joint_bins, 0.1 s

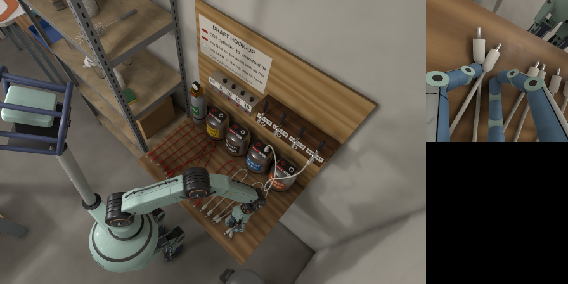R joints 40 51 77 -9 74 -119, 294 -362 18, -53 13 -84, 16 99 5, 16, tips 0 -32 146, 9 5 146, -6 0 146. Torso joints 227. Base. Camera 4 -505 1444, 36 33 -87, 68 -74 0

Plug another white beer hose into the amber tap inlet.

129 127 126 129 131 129 35 128 128 128 128 128 128 128 128 128 128 128 128 128
